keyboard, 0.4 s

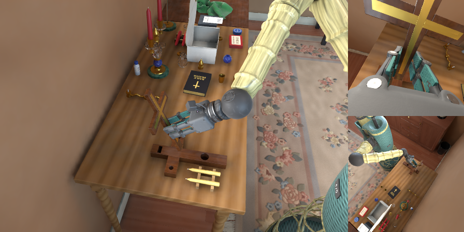R -5 651 565, -77 61 16, 20 0 98, 29. Camera 818, 0 73 69, 100 1 0

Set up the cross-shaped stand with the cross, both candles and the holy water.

> a22 f5 w5 i3 j15 x15
